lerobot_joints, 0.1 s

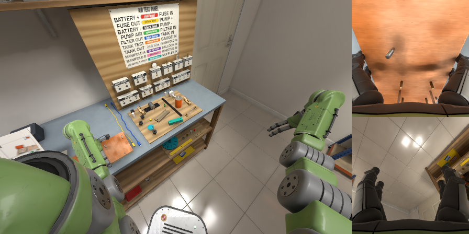R joints 28 68 -11 52 126 140 8, 621 -494 108, 0 0 -100, 0 100 0, 126, tips 18 -74 147, 18 74 147, -18 74 147, -18 -74 147. L joints 53 -26 82 49 49 -133 47, 315 503 4, 0 0 -100, -64 -77 0, 126, tips 18 91 134, 18 -92 134, -18 -92 134, -18 93 134. Torso joints 698. Base. Camera 107 12 684, 65 15 -74, 23 -97 0
{"right_j1.pos": 28.5, "right_j2.pos": 67.7, "right_j3.pos": -11.4, "right_j4.pos": 52.5, "right_j5.pos": 126.3, "right_j6.pos": 139.7, "right_j7.pos": 7.8, "right_grip.pos": 100, "right_thumb_x.pos": 18.4, "right_thumb_y.pos": -73.8, "right_thumb_z.pos": 146.7, "right_index_x.pos": 18.4, "right_index_y.pos": 73.7, "right_index_z.pos": 146.7, "right_middle_x.pos": -18.4, "right_middle_y.pos": 73.7, "right_middle_z.pos": 146.7, "right_ring_x.pos": -18.4, "right_ring_y.pos": -73.6, "right_ring_z.pos": 146.7, "left_j1.pos": 52.7, "left_j2.pos": -26.4, "left_j3.pos": 82.2, "left_j4.pos": 49.4, "left_j5.pos": 49.3, "left_j6.pos": -133.5, "left_j7.pos": 47.0, "left_grip.pos": 100, "left_thumb_x.pos": 18.3, "left_thumb_y.pos": 91.0, "left_thumb_z.pos": 134.0, "left_index_x.pos": 18.4, "left_index_y.pos": -91.9, "left_index_z.pos": 134.4, "left_middle_x.pos": -18.4, "left_middle_y.pos": -91.9, "left_middle_z.pos": 134.4, "left_ring_x.pos": -18.4, "left_ring_y.pos": 92.6, "left_ring_z.pos": 134.3, "t1.pos": 697.9, "forward.pos": 0.0, "left.pos": 0.0, "turn_left.pos": 0.0}

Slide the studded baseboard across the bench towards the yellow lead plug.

{"right_j1.pos": 28.1, "right_j2.pos": 68.1, "right_j3.pos": -11.6, "right_j4.pos": 51.7, "right_j5.pos": 126.7, "right_j6.pos": 139.0, "right_j7.pos": 8.7, "right_grip.pos": 100, "right_thumb_x.pos": 18.4, "right_thumb_y.pos": -73.8, "right_thumb_z.pos": 146.7, "right_index_x.pos": 18.4, "right_index_y.pos": 73.6, "right_index_z.pos": 146.7, "right_middle_x.pos": -18.4, "right_middle_y.pos": 73.6, "right_middle_z.pos": 146.7, "right_ring_x.pos": -18.4, "right_ring_y.pos": -73.6, "right_ring_z.pos": 146.7, "left_j1.pos": 52.5, "left_j2.pos": -25.8, "left_j3.pos": 81.6, "left_j4.pos": 49.4, "left_j5.pos": 48.9, "left_j6.pos": -132.8, "left_j7.pos": 46.7, "left_grip.pos": 100, "left_thumb_x.pos": 18.3, "left_thumb_y.pos": 69.3, "left_thumb_z.pos": 143.8, "left_index_x.pos": 18.4, "left_index_y.pos": -54.9, "left_index_z.pos": 148.4, "left_middle_x.pos": -18.4, "left_middle_y.pos": -55.0, "left_middle_z.pos": 148.3, "left_ring_x.pos": -18.4, "left_ring_y.pos": 56.6, "left_ring_z.pos": 148.3, "t1.pos": 698.1, "forward.pos": -21.2, "left.pos": -26.0, "turn_left.pos": 0.0}
